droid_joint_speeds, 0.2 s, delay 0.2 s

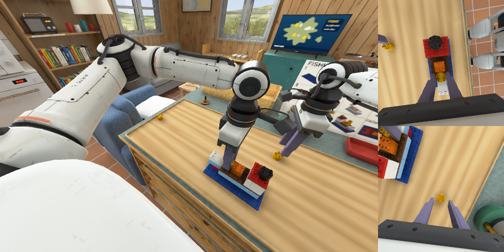R joints 100 5 -101 50 -76 89 -57, 586 -55 70, 0 0 -100, 98 19 0, 46. L joints 106 31 -97 109 104 -84 -15, 403 84 81, 0 -5 -100, -100 3 0, 30. Torso joints 275. Base. Camera 138 50 432, 61 45 -65, 59 -80 0

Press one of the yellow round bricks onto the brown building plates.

[-0.01, -0.02, 0.00, -0.04, 0.00, 0.00, -0.03, 0.64, -0.10, -0.01, -0.05, 0.01, -0.10, 0.07, 0.01, 0.88, 0.000, 0.000, 0.000, 0.00]
